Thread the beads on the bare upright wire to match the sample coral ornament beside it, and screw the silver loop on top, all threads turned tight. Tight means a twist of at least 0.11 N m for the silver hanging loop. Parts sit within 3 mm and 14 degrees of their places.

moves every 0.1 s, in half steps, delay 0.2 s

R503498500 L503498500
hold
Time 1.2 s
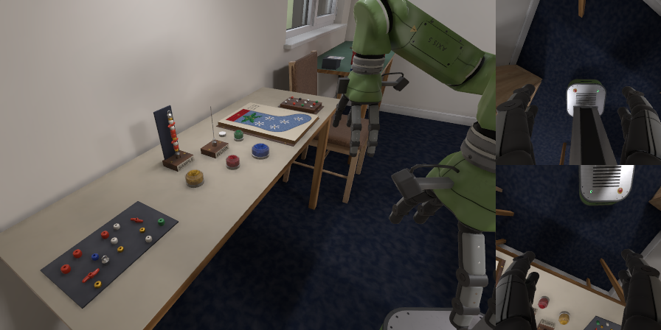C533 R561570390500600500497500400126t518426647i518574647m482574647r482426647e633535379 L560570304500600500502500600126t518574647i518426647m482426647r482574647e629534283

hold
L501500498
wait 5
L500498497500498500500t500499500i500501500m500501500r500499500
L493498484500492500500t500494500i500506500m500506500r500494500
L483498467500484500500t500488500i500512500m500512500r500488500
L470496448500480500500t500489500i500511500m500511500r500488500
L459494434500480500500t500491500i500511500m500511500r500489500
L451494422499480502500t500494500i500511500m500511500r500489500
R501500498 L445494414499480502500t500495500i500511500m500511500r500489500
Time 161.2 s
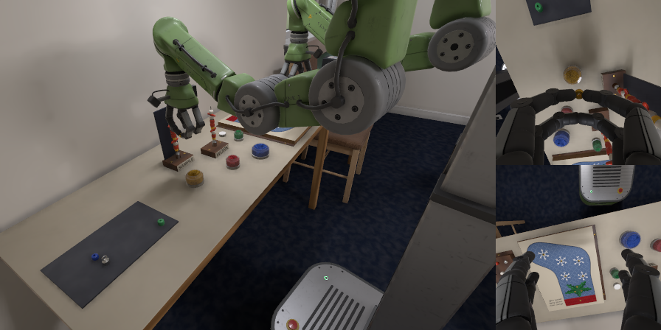C533 R543570488500600500433500426126t518426647i518574647m482574647r482426647e589535433 L456582422500600499427500569007t518512630i518489631m482495630r482506629e509542369

L535474601503490500500i500513492
L535474601502488501500
L533478597502488501500
L531482590503490500500
L527492576503490500500
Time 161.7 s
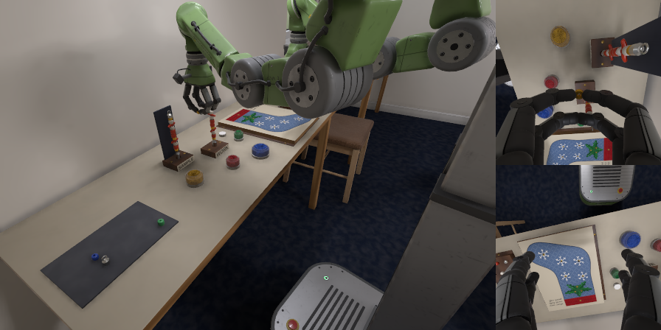C533 R543570488500600500433500426126t518426647i518574647m482574647r482426647e589535433 L465575449499600499420500560007t518512630i518489631m482495630r482506629e507535386

L520500559503490500500
L513508534
L505508515
hold
L500502497
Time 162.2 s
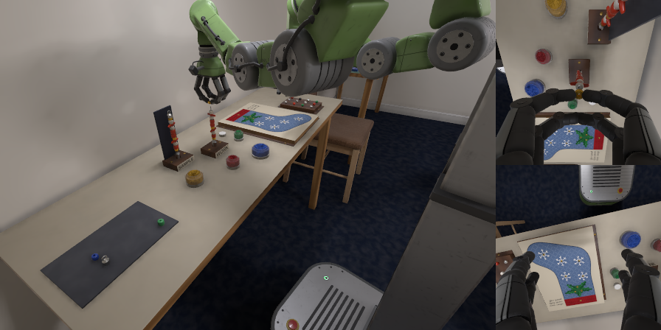C533 R543570489500600500433500426126t518426647i518574647m482574647r482426647e589535433 L470575465500600499416500555007t518512630i518489631m482495630r482506629e506531399

hold
hold
L500500497
L500504497
L500506497
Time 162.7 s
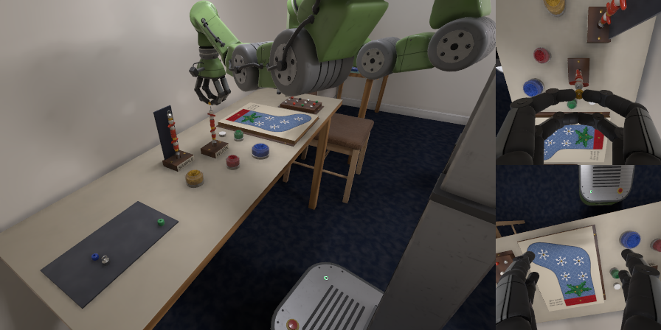C533 R543570489500600500433500426126t518426647i518574647m482574647r482426647e589535433 L470576466500600500416500555007t518512630i518489631m482495630r482506629e506531400

L500506497
L501506498
L503508497
hold
L500502497
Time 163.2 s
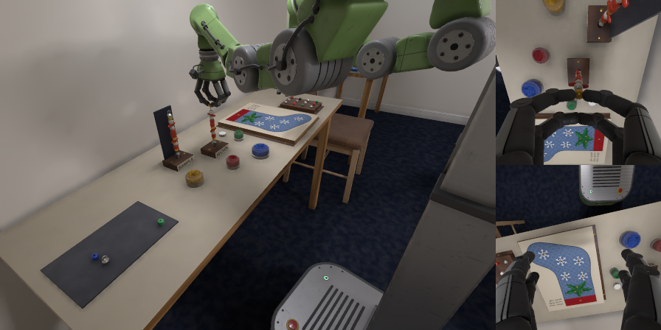C533 R543570488500600500433500426126t518426647i518574647m482574647r482426647e589535433 L470578466500600500416500555007t518512630i518489631m482495630r482506629e506532399

hold
hold
L501502496
L503508497
L501510498
L501508498t500494497i500510494m500509495r500492495
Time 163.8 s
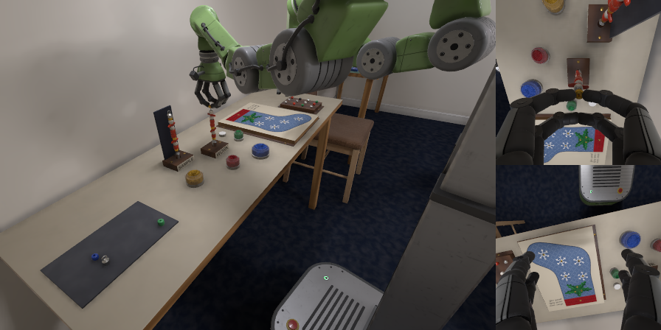C533 R543570489500600500433500426126t518426647i518574647m482574647r482426647e589535433 L470579466500600500416500555007t518512630i518489631m482495630r482506629e506533399

Lt500498499i500504498m500503498r500497498
Lt500501500i500499500m500499500r500501500
Lm500499500r500501500
Lt500502500i500497500m500498500r500501500
Lt500503500i500497500m500498500r500502500
